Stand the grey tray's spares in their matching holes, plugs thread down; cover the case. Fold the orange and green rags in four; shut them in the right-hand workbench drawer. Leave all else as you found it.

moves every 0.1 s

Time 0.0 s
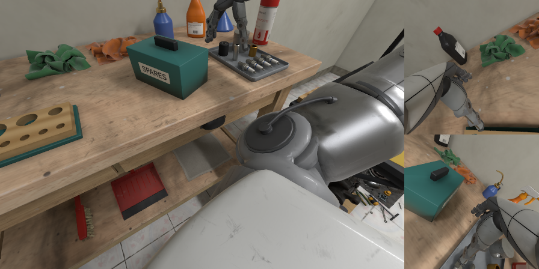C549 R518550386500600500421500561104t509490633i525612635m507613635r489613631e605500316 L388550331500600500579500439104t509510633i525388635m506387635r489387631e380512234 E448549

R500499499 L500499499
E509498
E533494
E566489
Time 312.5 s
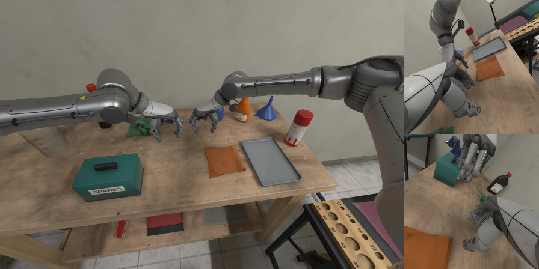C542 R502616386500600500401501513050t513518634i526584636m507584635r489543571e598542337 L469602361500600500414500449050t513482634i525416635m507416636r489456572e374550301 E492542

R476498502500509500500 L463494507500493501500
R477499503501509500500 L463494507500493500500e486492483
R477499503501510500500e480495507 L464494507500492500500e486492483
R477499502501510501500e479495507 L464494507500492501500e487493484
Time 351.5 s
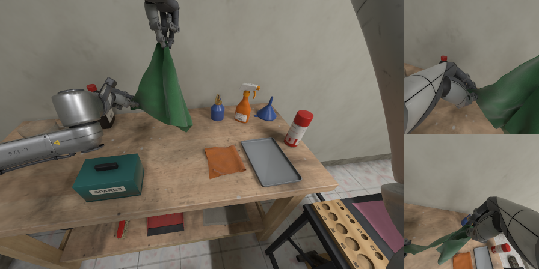C542 R473535390500600500533500594000t518545633i525560635m507559634r489547561e543485320 L439583384551568554564512424000t518454633i526440635m507443634r489453560e361566283 E492542

R507499492500491500500t500503499 L495486495499509507500t501488495i498509497m500506497
R507499493499492500500t500503499 L495487496499508507500t501488495e494477493
R507499493499492500500t500503499 L496487496498508507500t501488495e495479493
R507500493500491500500t500503499 L496488496498508507500t501488495e495480494
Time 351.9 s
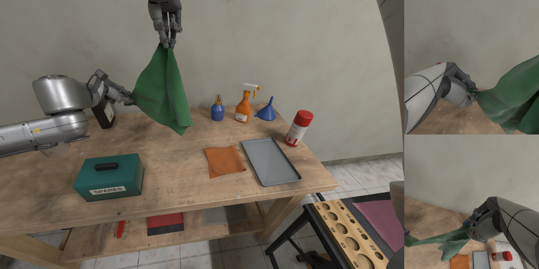C542 R475535387501600500521500598000t518545633i525560635m507559634r489547561e550484320 L436578382549574545552516416000t518454633i525440635m507443634r489453560e359556280 E492542

R506501493500491501500t500503499 L496488496498508506500t501488495e498483494
R507501492500491501500t500503499 L496488496498508506500t501488495e497483494
R507501493500491500500t500503499 L496489496498509507500t501488495
R507502493500491500500t500503499 L497490496499508507500t501488495
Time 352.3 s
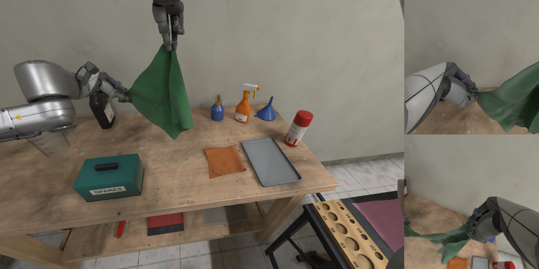C542 R478536385500600500507500600000t518545633i525560635m507559634r489547561e558484320 L434574381547580537540518410000t518454633i525441635m507443634r489453560e357548277 E492542

R506503493500491500500t500503499 L497490496499508507500t501488495
R506503492500491500500t500503499 L497491496498508507500t501488495
R506503492499491500500t500503499e512502500 L497491496498508507500t501488495
R506504492499491501500t500503499 L497491496498508507500t501488495
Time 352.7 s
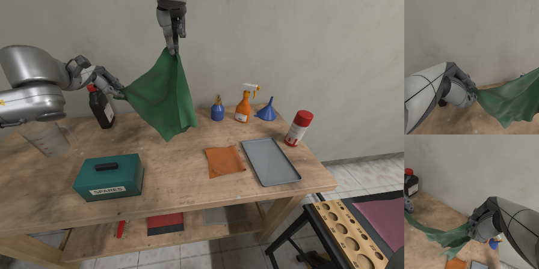C542 R480538382500600500493500600000t518545633i525560635m507559634r489547561e564484320 L432571379542586529527519406000t518455633i525441635m507443634r489453560e357542274 E492542

R505505492500491501500t500503499 L497492496498508507500t501488495
R506506492500491500500t500503499 L498492496498508506500t501488495
R505508492500491500500t500503499 L498493497498509506500t501488495
R505508492500492500500t500503499 L498494497498509507500t501487495
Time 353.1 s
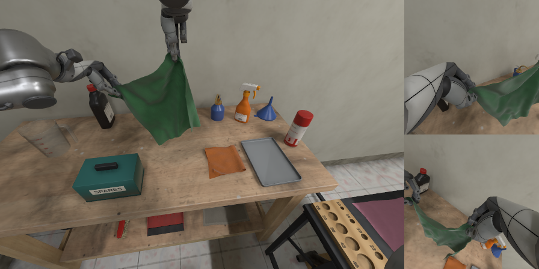C542 R481541379500600500479500598000t518545633i525560635m507559634r489547561e571486321 L430568378537590521512518402000t518455633i525441635m507443634r489453560e357537273 E492542

R505508492500492500500t500503499 L498494497499508507500t501487495
R505508492499491500500t500503499 L499494496499508507500t501487495
R504509492499491501500t500503499 L500495496498508507500t501487495
R504510492500491501500t500503499 L500495497498508507500t501487495
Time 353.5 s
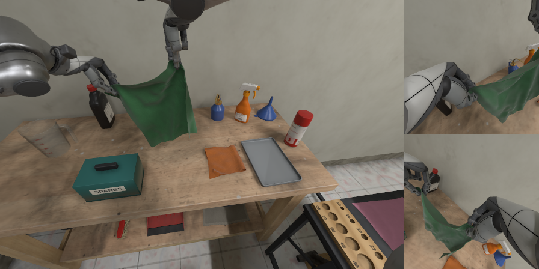C542 R482545376500600500467500594000t518545633i525560635m507559634r489547561e576488322 L429566376530594515498516401000t518455633i525441635m507443634r489453560e358533273 E492542

R504511492500491500500t500503499 L499496497498508507500t501487495
R504512492500491500500t500503499 L499496497498508507500t501487495
R504511492500491500500t500503499e508506502 L500496497498508507500t501487495
R503512491500491500500t500503499 L501496497498508507500t501487495
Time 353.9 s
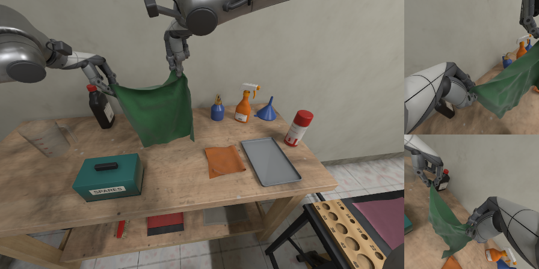C542 R483550373500600500454500589000t518545633i525560635m507559634r489547561e581491322 L428565375522597509485512402000t518455633i525441635m507443634r489453560e359530274 E492542

R503512491500491501500t500503499 L501497496498508507500t501487495
R503513492499491501500t500503499 L501497496499508506500t501487495
R503513492499491500500t500503499 L501498497499508506500t501487495
R502513492500491500500t500503499 L501498497498508507500t501487495e505494507
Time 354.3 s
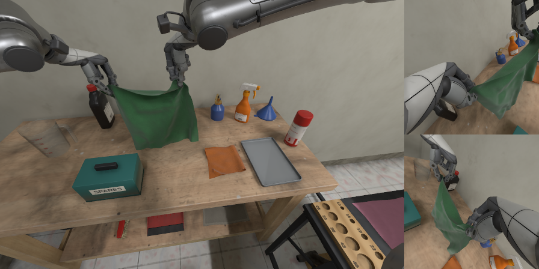C542 R484556370500600500442500582000t518545633i525560635m507559634r489547561e585494324 L427565374513599505472508404000t518455633i525441635m507443634r489453560e360528276 E492542

R502513492500492500500t500503499 L501498497498508507500t501487495
R502512492500493500500t500503499 L501498497498508506500t501487495
R501510493500493500500t500503499 L501499497498506505500t501487495
R501509494500494501500t500503499 L502499497499505505500t501487495
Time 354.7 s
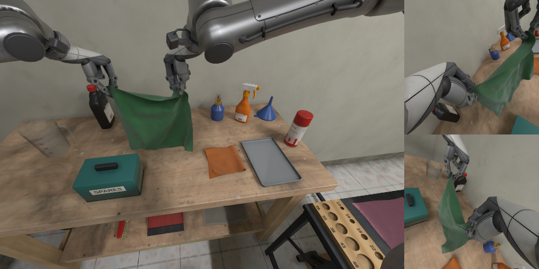C542 R484562367500600500434500575000t518545633i525560635m507559634r489547561e587497325 L427565373505600501461503408000t518455633i525441635m507443634r489453560e362526278 E492542

R501508495500495501500t500503499 L502499497499505504500t501487495
R501506496500496500500t500503499 L502499498499504503500t501487495
R501504496500497500500t500503499 L501499498500503502500t501487495
R501503497500498500500t500503499 L501499498500502502500t501487495
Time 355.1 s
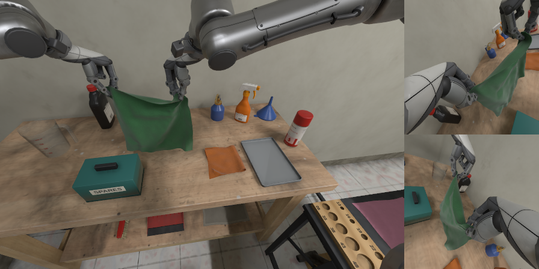C542 R484564366500600500430500571000t518545633i525560635m507559634r489547561e588500326 L427565373501600500456500410000t518455633i525441635m507443634r489453560e362526279 E492542

R501502498t500503499 Lt501487495
R501500498500499500500t500503499 Lt501487495
Rt500503499 Lt501487495
R502499499t500503499 Lt501487495
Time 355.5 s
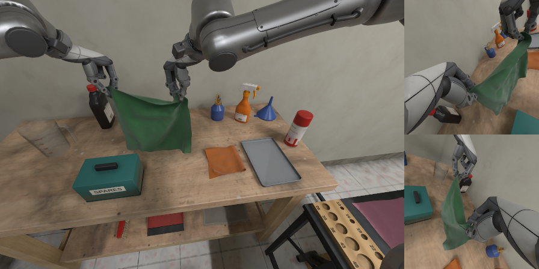C542 R484565365500600500429500570000t518545633i525560635m507559634r489547561e589500326 L427565372500600500456500410000t518455633i525441635m507443634r489453560e363526279 E492542

Rt500503499 Lt501487495
Rt500503499 Lt501487495
Rt500503499 Lt501487495
Rt500503499 Lt501487495
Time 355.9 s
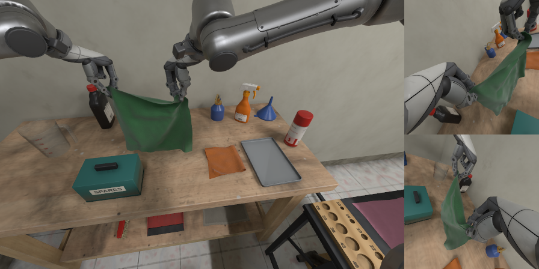C542 R484565366500600500429500570000t518545633i525560635m507559634r489547561e589500326 L427565372500600500456500410000t518455633i525441635m507443634r489453560e363526279 E492542

Rt500503499 Lt501487495
Rt500503499 Lt501487495
Rt500503499 Lt501487495
Rt500503499 Lt501487495
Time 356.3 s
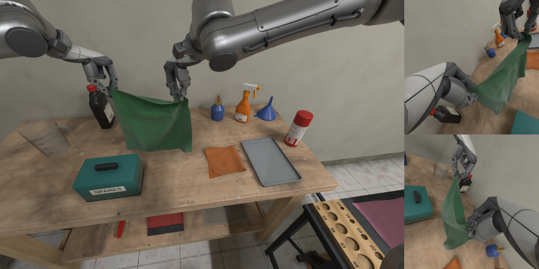C542 R484565366500600500429500570000t518545633i525560635m507559634r489547561e589500326 L427565372500600500456500410000t518455633i525441635m507443634r489453560e363526279 E492542

Rt500503499 Lt501487495
Rt500503499 Lt501487495
Rt500503499 Lt501487495
R501500499t500503499 L501500499t501487495
R501503499t500503499 L501503499t501487495
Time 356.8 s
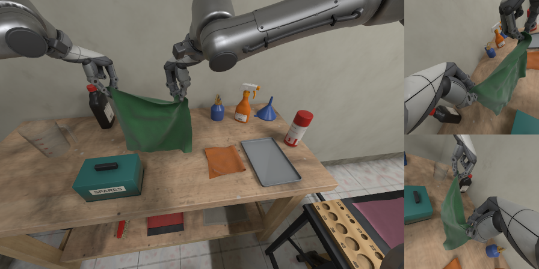C542 R484565366500600500429500570000t518545633i525560635m507559634r489547561e589500326 L427565373500600500456500410000t518455633i525441635m507443634r489453560e363526279 E492542

R501508499t500503499 L501507498t501487495
R501513499t500503499e498505504 L500512498t501487495
R502516498t500503499 L500515498t501487495
R502517498t500503499 L500516499500501500500t501487495
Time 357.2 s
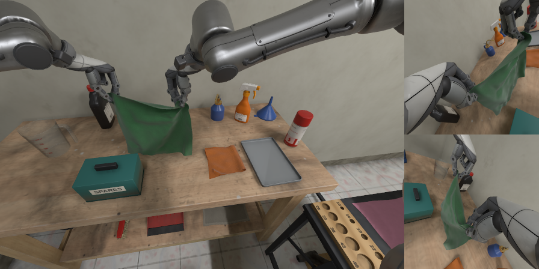C542 R484571365500600500429500570000t518545633i525560635m507559634r489547561e589502327 L427571372500600500456500410000t518455633i525441635m507443634r489453560e362528279 E492542

R502518499t500503499 L501516501t501487495
R502518502t500503499 L502515504500503500500t501487495
R502517504t500503499 L502514507500504500500t501487495
R503515507t500503499 L502513510500504500500t501487495
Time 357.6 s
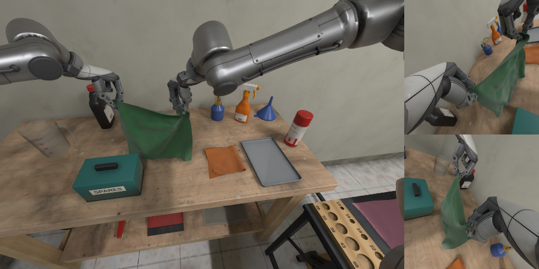C542 R485579367500600500429500570000t518545633i525560635m507559634r489547561e589507330 L427578375500600499452499413000t518455633i525441635m507443634r489453560e362531281 E492542

R503513510t500503499 L502511512501504500500t501487495e506505512
R503511512t500503499 L503510512501503500500t501487495
R503511512t500503499 L502509511500502500500t501487495
R503511513t500503499 L503510512500502500500t501487495
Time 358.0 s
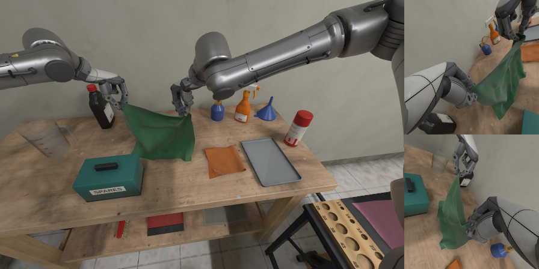C542 R485585373500600500429500570000t518545633i525560635m507559634r489547561e588511333 L427583381500600499448499415000t518455633i525441635m507443634r489453560e364534285 E492542

R503511513t500503499 L503510512t501487495
R503511513t500503499e495507505 L502510512t501487495
R503511512t500503499 L502510512501501500500t501487495
R503510512t500503499 L503510512t501487495
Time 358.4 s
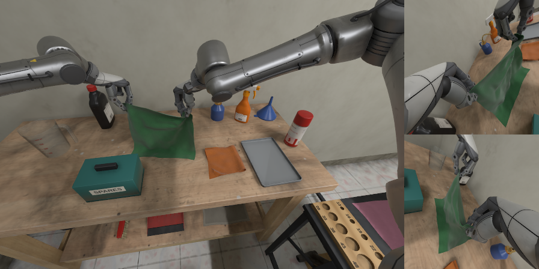C542 R486590379500600500429500570000t518545633i525560635m507559634r489547561e587514334 L428588386500600500446500416000t518455633i525441635m507443634r489453560e366537290 E492542

R503511513t500503499 L503510512500501500500t501487495
R503511513t500503499 L502510512t501487495
R503511513t500503499 L502511512t501487495
R502511512t500503499 L502511512501501500500t501487495
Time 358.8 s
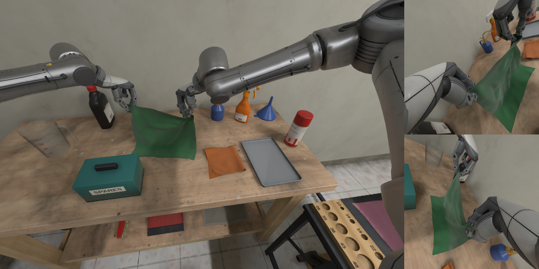C542 R487595385500600500429500570000t518545633i525560635m507559634r489547561e586519336 L429593392500600499446499416000t518455633i525441635m507443634r489453560e369540294 E492542

R502510512t500503499 L502510511t501487495
R503510513t500503499 L503509511t501487495
R503511513t500503499 L503510512500501501500t501487495
R503511513t500503499 L503510513t501487495
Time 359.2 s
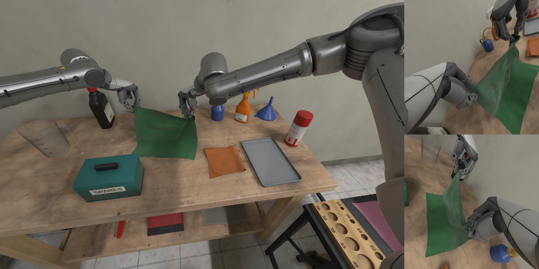C542 R488600391500600500429500570000t518545633i525560635m507559634r489547561e585523338 L429598398500600499444499417000t518455633i525441635m507443634r489453560e373544299 E492542

R503511513t500503499 L503510512501501500500t501487495
R503511512t500503499 L502510512t501487495
R502510512t500503499e492507504 L501510512t501487495
R502510512t500503499 L502510511500501500500t501487495
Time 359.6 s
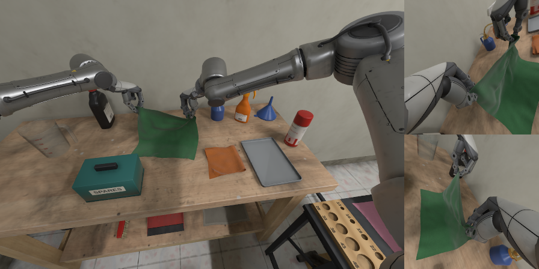C542 R488605397500600500429500570000t518545633i525560635m507559634r489547561e582526340 L430603404500600500443500418000t518455633i525441635m507443634r489453560e377547303 E492542

R503511513t500503499 L502510511t501487495
R503511513t500503499 L503510512t501487495e515507514
R503511512t500503499 L503510512t501487495e515506513
R502511512t500503499 L502509512501501500500t501487495
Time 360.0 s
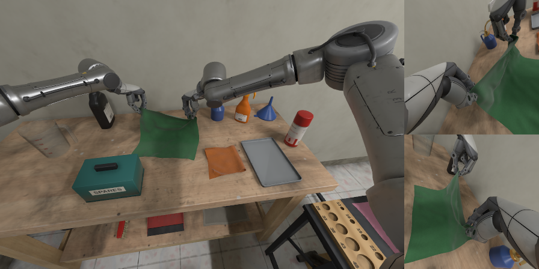C542 R489611403500600500429500570000t518545633i525560635m507559634r489547561e580529341 L431608409500600499443499418000t518455633i525441635m507443634r489453560e381550307 E492542

R502510512t500503499 L502510512t501487495
R503510513t500503499 L502510512500501500500t501487495
R503511512t500503499 L503510511t501487495
R502509510t500503499 L502508510t501487495
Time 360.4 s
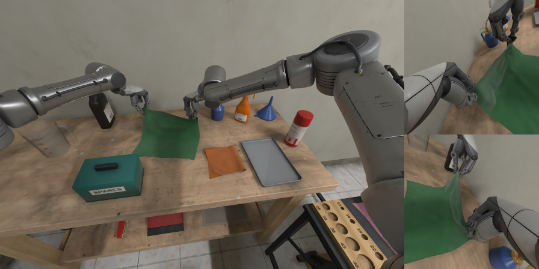C542 R490616409500600500429500570000t518545633i525560635m507559634r489547561e577534343 L431613415500600499441499419000t518455633i525441635m507443634r489453560e387553312 E492542

R502507508t500503499 L501507507501501501500t501487495
R501505505t500503499 L501504504t501487495
R501503503t500503499 L501502503t501487495
Rt500503499 Lt501487495
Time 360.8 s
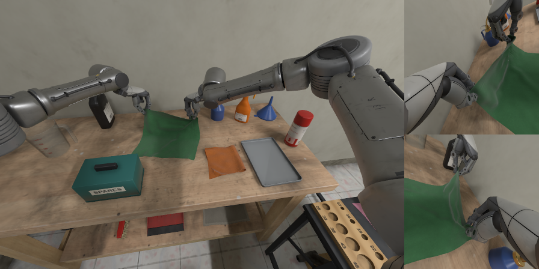C542 R490618412500600500429500570000t518545633i525560635m507559634r489547561e576536343 L432615418500600500441500420000t518455633i525441635m507443634r489453560e391555314 E492542

Rt500503499 Lt501487495
Rt500503499 Lt501487495
Rt500503499 Lt501487495
Rt500503499 Lt501487495
Rt500503499 Lt501487495
Rt500503499 L500499498t501487495
Rt500503499 Lt501487495
Rt500503499 Lt501487495
Rt500503499 Lt501487495
Rt500503499 Lt501487495
Rt500503499 Lt501487495
Rt500503499 Lt501487495
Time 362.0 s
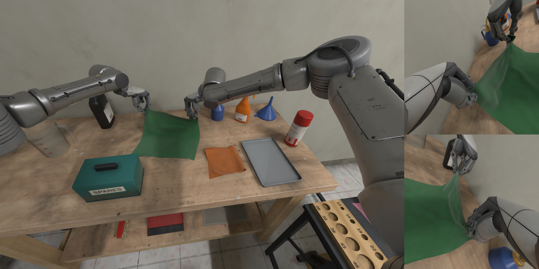C542 R490618412500600500429500570000t518545633i525560635m507559634r489547561e575536343 L431615418500600500441500420000t518455633i525441635m507443634r489453560e391556314 E492542

R500500496t500503499 L500499495t501487495
R499500492t500503499 L499500491500501500500t501487495
R499500488t500503499 L498501487500502500500t501487495
R498500485t500503499e500499500 L497501484500502500500t501487495
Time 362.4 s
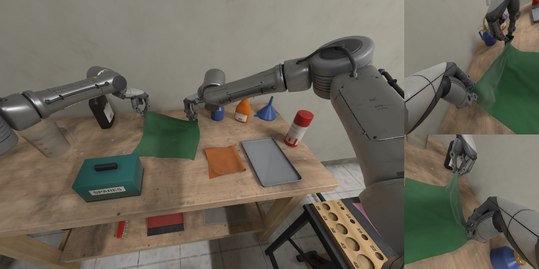C542 R490618409500600500429500570000t518545633i525560635m507559634r489547561e577536343 L431616414499600500439500421000t518455633i525441635m507443634r489453560e388556312 E492542

R497501483t500503499 L497501483500502500500t501487495
R497501483t500503499 L497502483500503500500t501487495
R497502483t500503499 L497502483t501487495
R497502484t500503499 L497502483500502499500t501487495
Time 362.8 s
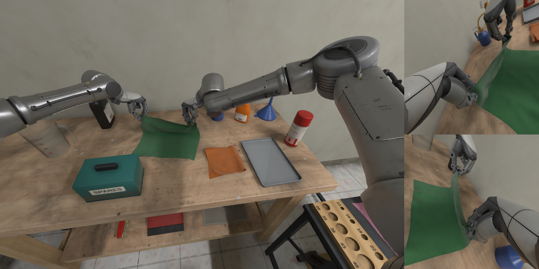C542 R488619402500600500429500570000t518545633i525560635m507559634r489547561e579536343 L429617407499600500437500423000t518455633i525441635m507443634r489453560e381556307 E492542

R498502484t500503499 L497502483499503499500t501487495e492500493
R498503484t500503499 L497503483499503500500t501487495e494499495
R498504483t500503499 L498504483500503500500t501487495
R498505484t500503499 L498505484500503500500t501487495
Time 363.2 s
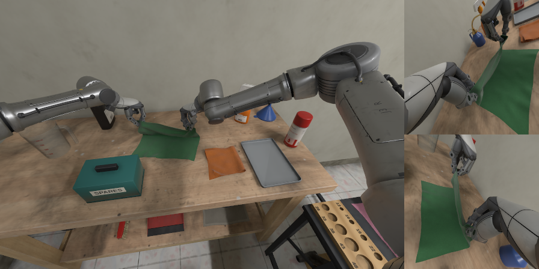C542 R487622396500600500429500570000t518545633i525560635m507559634r489547561e581539343 L428620401500600500433500426000t518455633i525441635m507443634r489453560e376556303 E492542

R498506485500501500500t500503499 L498507484t501487495
R499507485t500503499 L498507485500502500500t501487495
R499508486t500503499 L499508485500503500500t501487495
R499508486t500503499 L499508486500503500500t501487495
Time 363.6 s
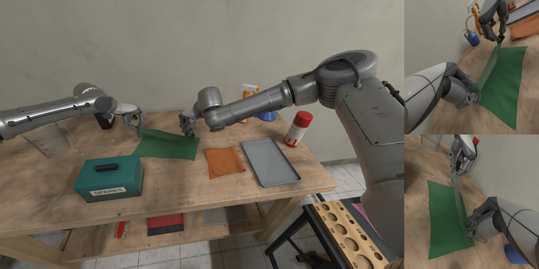C542 R486625390500600500430500571000t518545633i525560635m507559634r489547561e583542343 L427624395500600500430500428000t518455633i525441635m507443634r489453560e372558299 E492542

R500509486500501500500t500503499 L499510487t501487495
R500509487t500503499 L499510487500502500500t501487495
R500510488500501500500t500503499 L500511487500503500500t501487495
R500511488t500503499e497508501 L500511488500503500500t501487495
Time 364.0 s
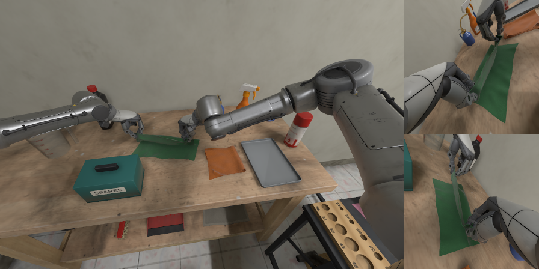C542 R485629385500600501431500572000t518545633i525560635m507559634r489547561e584547343 L426629389500600500428500431000t518455633i525441635m507443634r489453560e370560296 E492542

R500511489499501500500t500503499e498508501 L500511489t501487495e498504498
R500510489t500503499e500510501 L500512489499502500500t501487495
R500510489500501500500t500503499e500511501 L500511489500503500500t501487495
R500511489t500503499 L500511488500502500500t501487495
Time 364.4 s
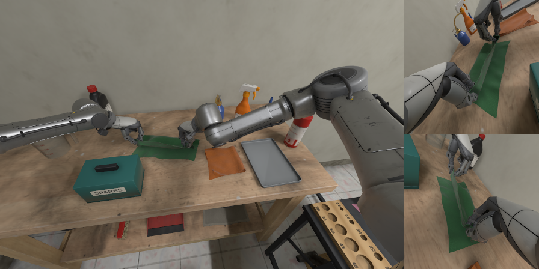C542 R485634380500600500432500573000t518545633i525560635m507559634r489547561e584550343 L426634385500600500426500433000t518455633i525441635m507443634r489453560e368560294 E492542

R501511489500501500500t500504498i500496499 L500511489500502500500t501487495
R500507492t500503499i500497499 L500507492t501487495
R500506493t500503499 L501506494500501500500t501487495
R501504495500501500500t500503499 L501504495t501487495
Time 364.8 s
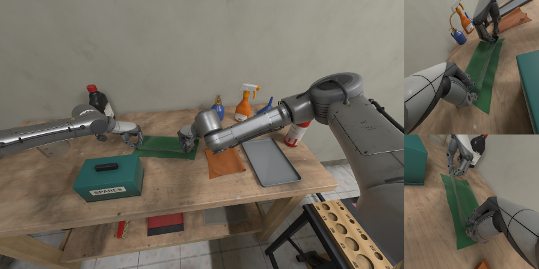C542 R485637377500600500432500573000t518545633i526560635m507559634r489547561e584554343 L426637382500600500425500434000t518455633i525441635m507443634r489453560e367562292 E492542

Rt500503499 Lt501487495
R501500498500500500500t500503499 Lt501487495
Rt500503499 L501499499500501500500t501487495
Rt500503499 Lt501487495
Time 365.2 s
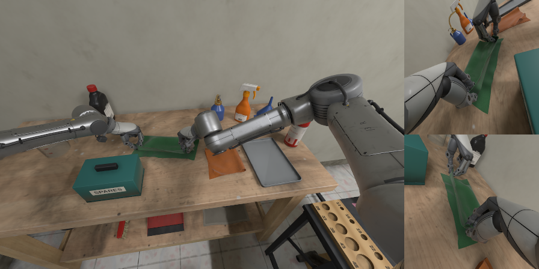C542 R485638377500600500433500574000t518545633i526560635m507559634r489547561e584555343 L426638382500600500424500435000t518455633i525441635m507443634r489453560e367563292 E492542

Rt500503499 Lt501487495
Rt500503499 Lt501487495
Rt500503499 Lt501487495
Rt500503499 Lt501487495
Rt500503499 Lt501487495
R502501500t500503499 L500501499t501487495
R502504501t500503499 L500505500t501487495
R502506502t500503499 L500507501t501487495
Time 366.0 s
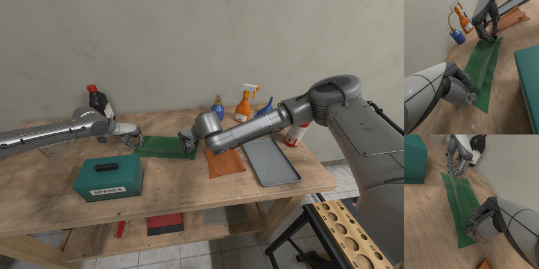C542 R485639377500600500433500574000t518545633i526560635m507559634r489547561e584556343 L426639382500600500424500435000t518455633i525441635m507443634r489453560e367564292 E492542

R502507502t500503499 L500507501t501487495
R502504501t500503499 L500504500t501487495
Rt500503499 Lt501487495
Rt500503499 Lt501487495
Rt500503499 L500499498t501487495
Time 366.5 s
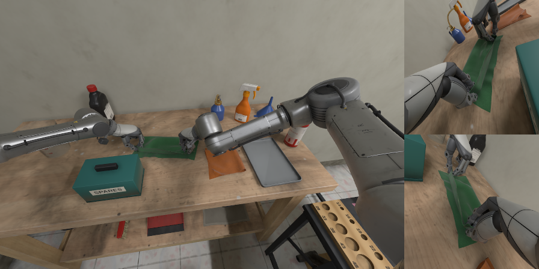C542 R485641378500600500433500574000t518545633i526560635m507559634r489547561e584557343 L425641383500600500424500435000t518455633i525441635m507444634r489453560e367565292 E492542

Rt500503499 Lt501487495
Rt499500500i499499500m500501500r500499502 Lt500492497i499505498m499502499r500501501
Rt498493501i500505500m500506501r500497506 Lt499503500i500497500m499494501r500503506
Rt498487501i500509500m500511501r500497508 Lt498512501i500490500m500487501r500502507
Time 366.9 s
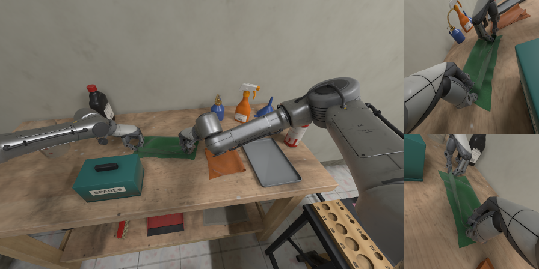C542 R485641378500600500433500574005t517541633i525562635m507562634r489545565e584557343 L425641382500600500424500435000t518456633i525439635m506441634r489455564e367565292 E492542

Rt498487501i500510500m500511501r500499506 Lt497515501i500489500m500486501r501503508
Ri500506501r500499505 Lm500491501r500501506
R501499499t499497500 Lt499506501r500501504
hold
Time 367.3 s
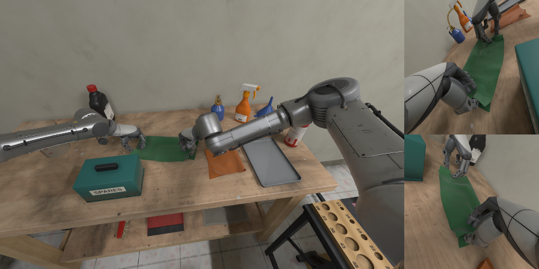C542 R485641378500600500433500574024t515531634i526570636m507571635r489543571e584557343 L425641382500600500424500435024t515470634i526429635m507429635r489457571e367565292 E492542

Lm500499500
Rt499496500i500504499m500503500 L501498499t499503500i500496500m500496500
R501498499t500499500i500501499m500501500 L501497500t500500499i500499500m500499500
R501495499t499496500i500504500m500503500 L501495500t499503500i500497500m500497500
R501493499t500499500i500501500m500501500 L501493501t500501500i500499500m500499500
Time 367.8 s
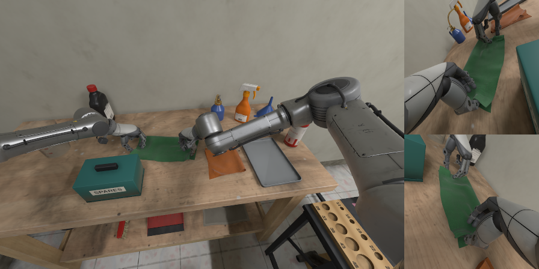C542 R485640378500600500433500574027t515529634i526572635m507573635r489543571e585557343 L425641383500600500424500435028t515471634i526427635m507427635r489457571e367565292 E492542

R501489499t499496500i500505500m500504500 L501489502t499505500i500496500m500496500
R501485499t500499500i500501500m500501500 L502485503t500501500i500499500m500499500
R501481499t499496500i500504500m500504500 L502480504t499504500i500497500m500496500
R500478498t500499500i500501500m500501500e499482500 L501477505t500501500i500499500m500499500
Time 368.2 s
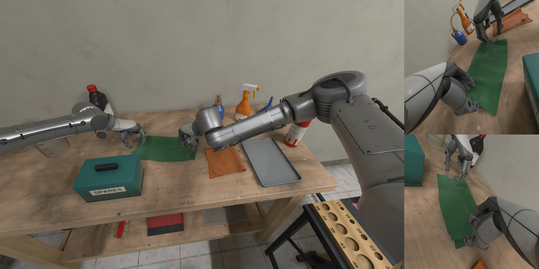C542 R485634378500600500433500574034t515526634i526576635m507576635r489543571e585552343 L426635385500600500424500435034t514475634i526424635m507424635r489457571e368562293 E492542

R501478498t499495500i500504500m500504500e499480500 L501478505t499504500i500496500m500496500e503491505
R501480499t499493500i500506500m500507500 L501480505t499506500i500493500m500494500
R501486500t498490500i500510500m500510500 L502486503t498510500i500490500m500490500
Rt499491500i500509500m500509500 L502495500t499509500i500491500m500491500
